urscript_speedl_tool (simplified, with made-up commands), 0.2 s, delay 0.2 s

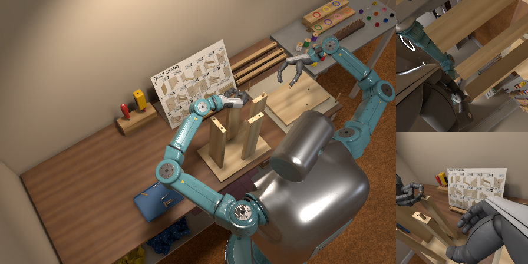R 348 1206 958, -38 58 -72, -74 27 62, 38, tips 15 20 124, 21 74 125, 4 73 125. L 154 1199 908, 40 18 90, -91 -6 42, 0, tips 19 -37 106, 19 -53 108, 6 -45 62. Base. Camera 2397, -2 86 51, 100 2 0

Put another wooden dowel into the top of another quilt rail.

right: speedl(in_tool([0.000, 0.000, 0.000, 0.00, 0.00, 0.00]), a=5)
right: rq_move(153)
right: set_thumb([0.000, 0.000, 0.000])
right: set_index([0.000, 0.000, 0.000])
right: set_middle([0.000, 0.000, 0.000])
left: speedl(in_tool([0.010, 0.000, 0.000, 0.00, 0.00, 0.00]), a=5)
left: rq_move(255)
left: set_thumb([0.000, 0.000, 0.000])
left: set_index([0.000, 0.000, 0.000])
left: set_middle([0.000, 0.000, 0.000])
set_base([0.000, 0.000, 0.00])
